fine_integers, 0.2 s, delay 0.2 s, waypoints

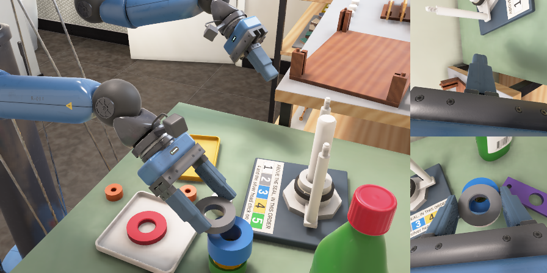R 529 -266 965, 76 -23 -60, -28 -96 0, 66. L 555 108 1020, 69 -45 -56, -47 30 -83, 0. Base. Camera 644 -693 1418, -23 78 -58, 96 28 -1
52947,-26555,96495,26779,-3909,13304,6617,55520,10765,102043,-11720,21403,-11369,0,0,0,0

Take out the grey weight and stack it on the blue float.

55622,-27403,95548,26781,-3894,13308,6035,55548,10756,102033,-11719,21402,-11370,3,-31,9,2
